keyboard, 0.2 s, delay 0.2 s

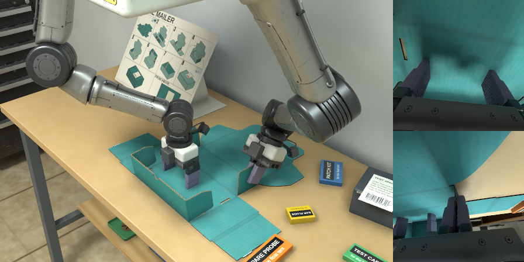R 141 740 952, -38 87 -31, 63 0 -78, 3. L -46 759 996, 0 100 0, 63 0 -78, 90. Base. Camera 773, 0 53 85, 100 0 0

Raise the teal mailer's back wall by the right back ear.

R> a2 r4 s2 i3 l3
